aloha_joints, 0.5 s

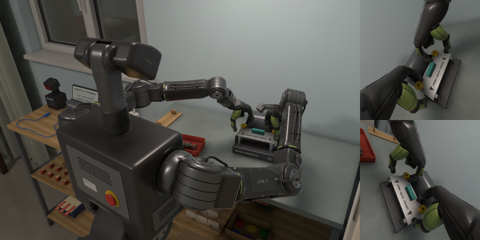R joints 59 19 -29 69 53 -82 -22, 634 -145 103, 1 -1 -100, 70 71 0, 42, tips 15 18 124, 24 75 125, 6 75 125, -10 40 66, -21 40 59. L joints 82 14 -81 74 57 -65 39, 610 -22 103, 0 1 -100, -91 41 0, 46, tips 14 -18 124, 24 -78 126, 5 -80 126, -10 -40 66, -21 -39 59. Torso joints 386. Base. Camera -387 -548 814, 65 55 -51, 62 -79 -6
[1.424, 0.240, -1.412, 1.298, 0.997, -1.130, 0.686, 0.48, 0.014, -0.018, 0.124, 0.024, -0.078, 0.126, 0.005, -0.080, 0.126, -0.010, -0.040, 0.066, -0.021, -0.039, 0.059, 1.031, 0.328, -0.508, 1.210, 0.929, -1.438, -0.390, 0.44, 0.015, 0.018, 0.124, 0.024, 0.075, 0.125, 0.006, 0.075, 0.125, -0.010, 0.040, 0.066, -0.021, 0.040, 0.059, 0.386, 0.000, 0.000, 0.000]

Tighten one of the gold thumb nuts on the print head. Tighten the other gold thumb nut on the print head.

[1.429, 0.285, -1.417, 1.273, 1.049, -1.092, 0.610, 0.44, 0.014, -0.018, 0.124, 0.023, -0.075, 0.125, 0.007, -0.075, 0.125, -0.010, -0.040, 0.066, -0.022, -0.039, 0.059, 1.094, 0.322, -0.495, 1.036, 0.956, -1.404, -0.510, 0.43, 0.015, 0.018, 0.124, 0.024, 0.076, 0.125, 0.006, 0.073, 0.125, -0.010, 0.040, 0.066, -0.021, 0.040, 0.059, 0.386, 0.000, 0.000, 0.000]
